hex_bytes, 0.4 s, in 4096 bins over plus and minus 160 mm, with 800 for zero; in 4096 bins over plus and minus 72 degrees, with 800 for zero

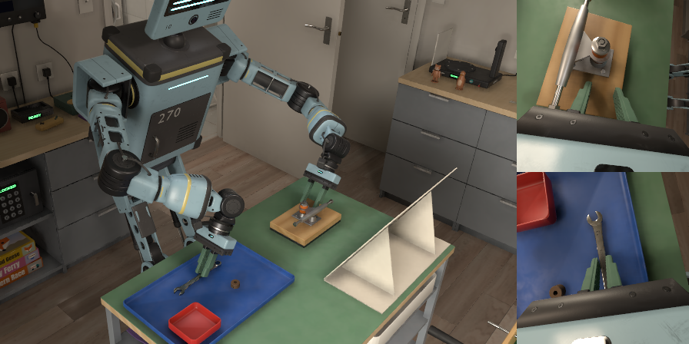R -111 1038 1202, -33 86 -38, -76 -1 65, 12. L 216 1016 1536, -38 81 -44, -75 0 66, 40. Base. Camera 1862, 2 51 86, 100 -4 0

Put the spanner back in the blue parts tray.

7FA8058197F7808802FFF800800800800800800A26800800800
